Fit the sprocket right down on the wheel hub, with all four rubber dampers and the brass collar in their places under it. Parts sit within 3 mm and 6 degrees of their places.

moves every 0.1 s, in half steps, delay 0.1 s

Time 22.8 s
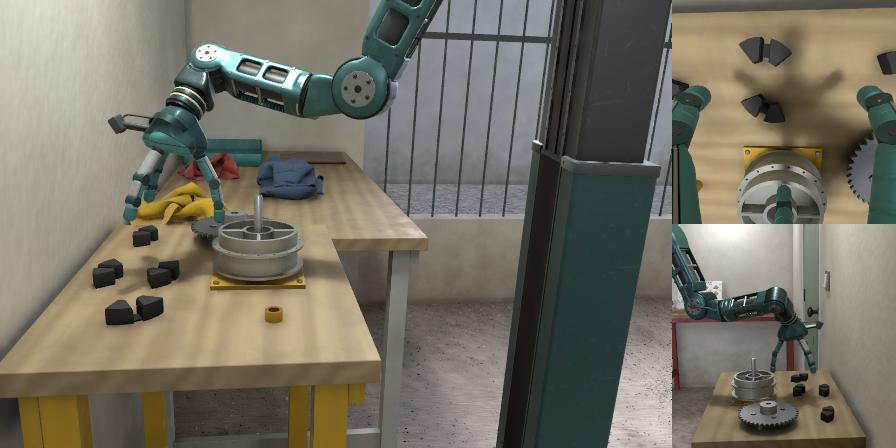C516 R434559477485599494539511591148t500416653i573542653m427542653e512509478

hold
R500492498t500506500i495497500m505497500
R502482494500498502500t500512500i490494500m510494500
R512470477501488510500t500511500i490494500m510494500
R524460452505476518500t500508500i491495500m509495500
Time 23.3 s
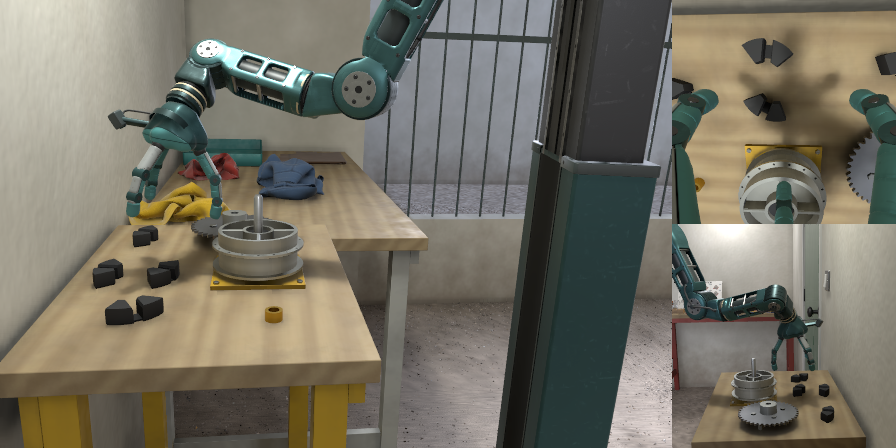C516 R434557476484598494537512592133t500425653i565537653m435537653e513510478

R538458431508466527500t500506500i491495500m509495500
R547462418508460531500t500505500i491495500m509495500
R555470414505458533500t500506500i491495500m509495500
R559474415505460533500t500507500i491495500m509495500
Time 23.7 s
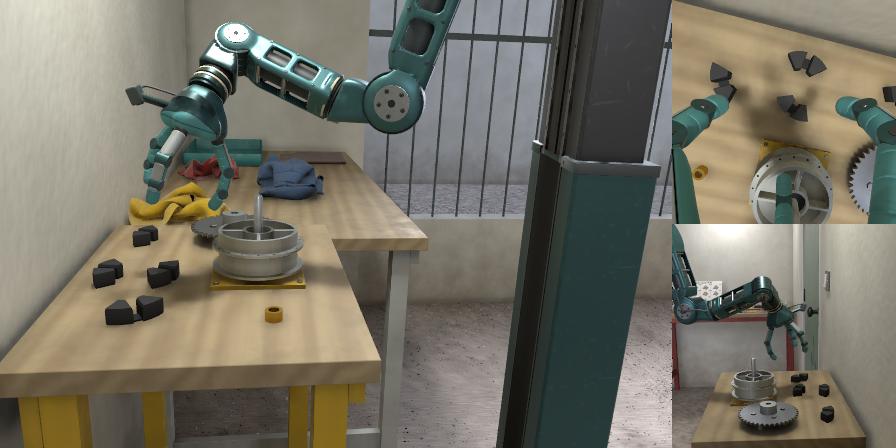C516 R442548461466594492511512599111t500433653i554531653m446531653e524514473

R563478415503462532500t500508500i490494500m510494500
R567482415504462530500t500508500i490494500m510494500
R571484418504460528500t500508500i490494500m510494500
R575486420504460524500t500508500i490494500m510494500
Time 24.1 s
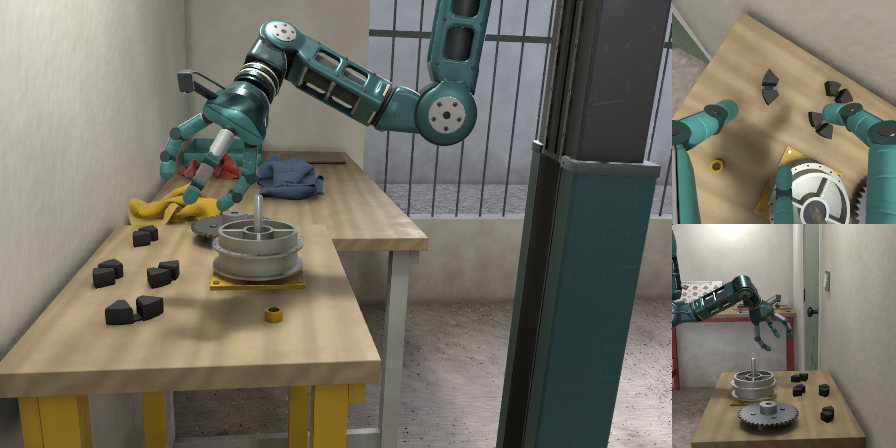C516 R455544444449584484481507598086t500443653i542524653m458524653e542517468

R579486422502460520500t500508500i489494500m511494500
R580488424501460514500t500510500i489494500m511494500
R582488428501460510500t500512500i489493500m511493500
R584488431502460506500t500512500i495497500m505497500
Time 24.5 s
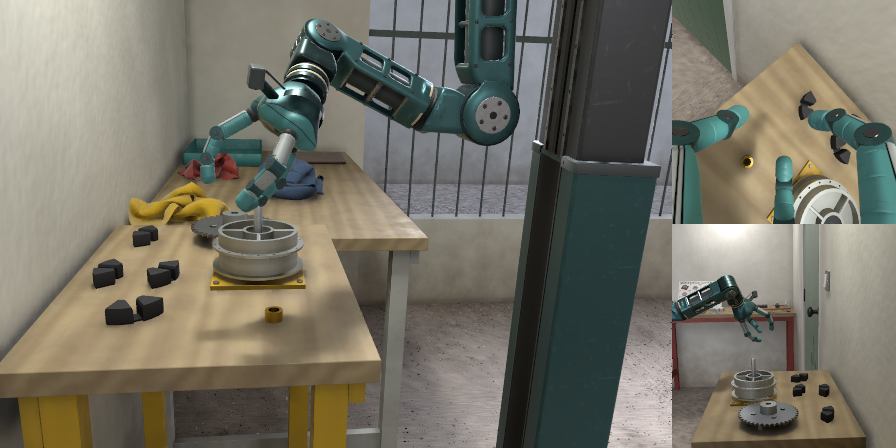C516 R472540427444577470453501588059t500455653i530517653m471517653e556517469

R588490433500460502500t500513499i495497499m505497499
R592492435500458500500t500507499i498499499
R593492439500458498500t500507497i487493495m513493495
R595492446500458498500t500502500i499499500m501500500
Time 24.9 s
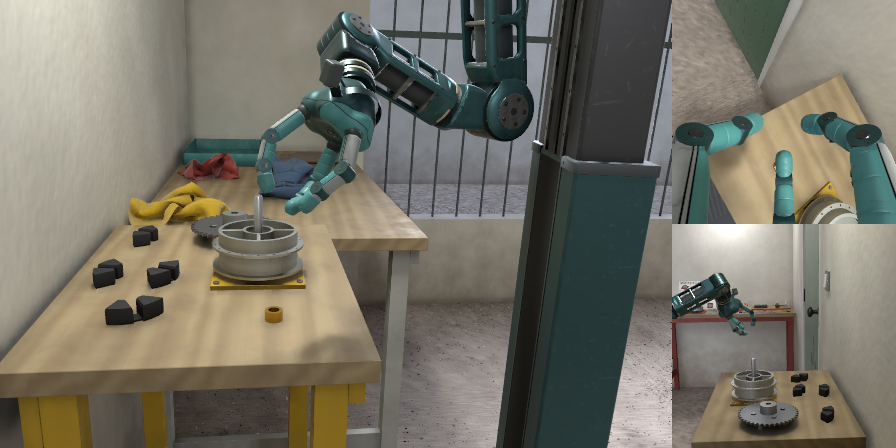C516 R491538413453576455429498571040t500468652i524514652m477513652e563516474

R596492450498458498500t500503501
R598492452498458498500
R600494454498458496500t500502499i498499499m502499499
R602494458500458494500t500502500i501501500m499501500
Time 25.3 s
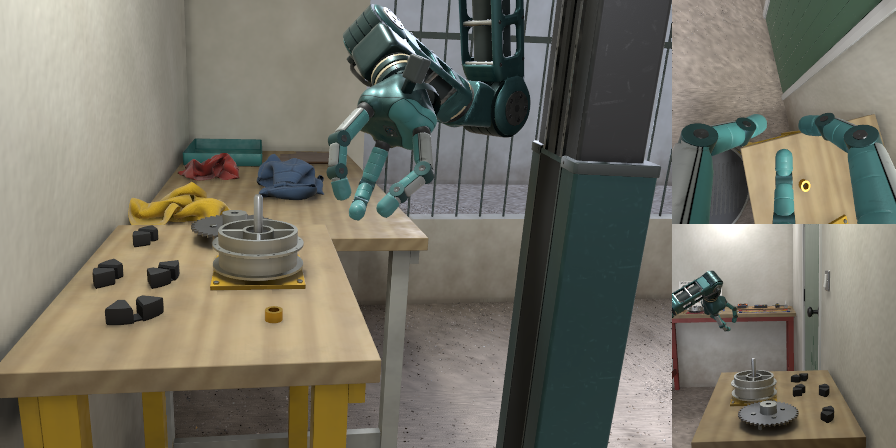C516 R512537402469577444412499547036t500472652i522513652m478513652e564515480

R603494462501456490500
R603494466501456488500i502501501m498501501
R603496470503458488500
R606496475503460488500
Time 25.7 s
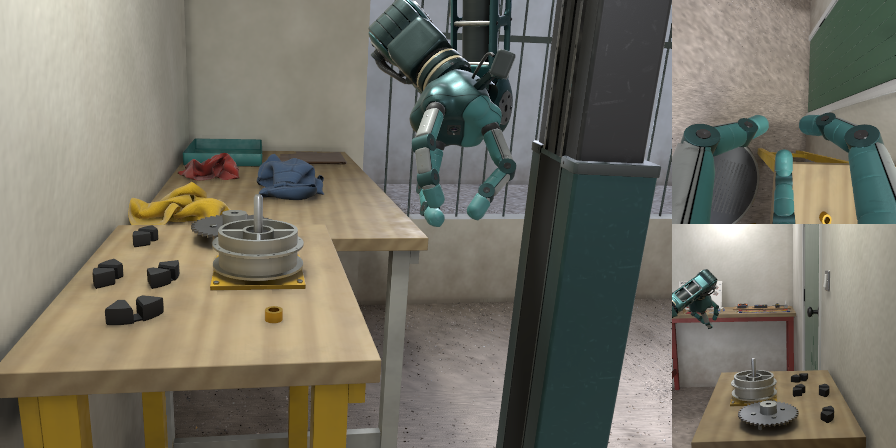C516 R534535395492578438402504518036t500474652i523513652m477513652e559515483

R608496479503460488500
R608496483501462490500
R605496487498464494500
R605496491496466496500
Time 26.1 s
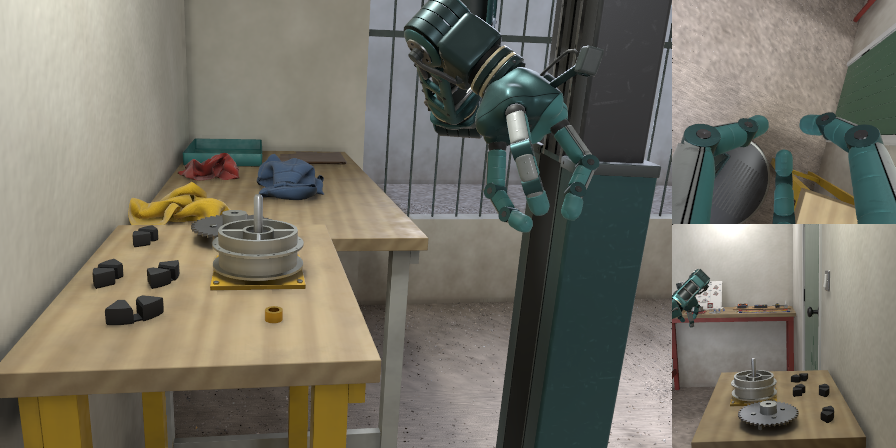C516 R558535391514579441401510491037t500474652i523513652m477513652e552516482

R595494496496476496500
R580494499496488496500
R560494503497496494500
R538496503
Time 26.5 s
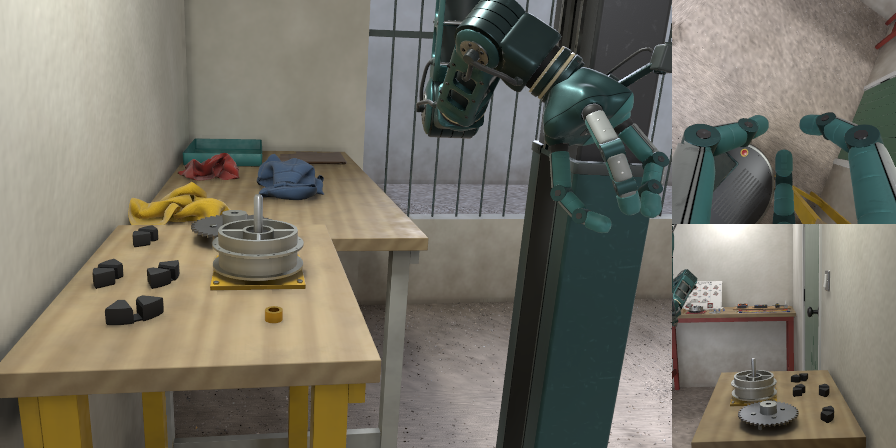C516 R577534390524577442404512476037t500474652i523513652m477513652e547516481

R518496501
hold
hold
hold
